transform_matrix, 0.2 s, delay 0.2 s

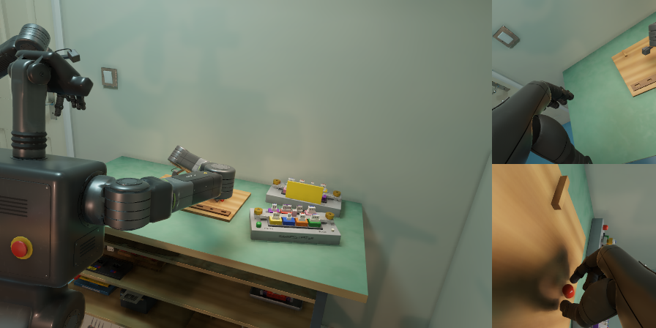R 596 -332 29, -40 -58 -71, 82 -57 0, 16, tips 15 25 124, 15 68 125, 6 44 74, -10 40 66, -22 39 59. L 386 125 361, 0 0 -100, -100 0 0, 96, tips 15 12 123, 21 -106 124, 4 -106 125, -13 -107 122, -28 -104 102. Base. Camera -558 -544 598, 93 10 -34, 14 -99 9
right matrix: 0.405 0.821 -0.402 0.596 0.580 -0.570 -0.582 -0.332 -0.707 0.003 -0.707 0.029; gripper: 0.016; thumb: 0.015 0.025 0.124; index: 0.015 0.068 0.125; middle: 0.006 0.044 0.074; ring: -0.010 0.040 0.066; little: -0.022 0.039 0.059
left matrix: -0.001 -1.000 -0.005 0.386 -1.000 0.001 0.003 0.125 -0.003 0.005 -1.000 0.361; gripper: 0.096; thumb: 0.015 0.012 0.123; index: 0.021 -0.106 0.124; middle: 0.004 -0.106 0.125; ring: -0.013 -0.107 0.122; little: -0.028 -0.104 0.102
base: 0.000 0.000 0.000

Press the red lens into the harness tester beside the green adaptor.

right matrix: 0.405 0.822 -0.401 0.596 0.580 -0.569 -0.582 -0.331 -0.707 0.003 -0.707 0.025; gripper: 0.007; thumb: 0.015 0.032 0.124; index: 0.015 0.062 0.125; middle: 0.005 0.043 0.074; ring: -0.010 0.040 0.067
left matrix: -0.001 -1.000 -0.004 0.386 -1.000 0.001 0.004 0.125 -0.004 0.004 -1.000 0.361
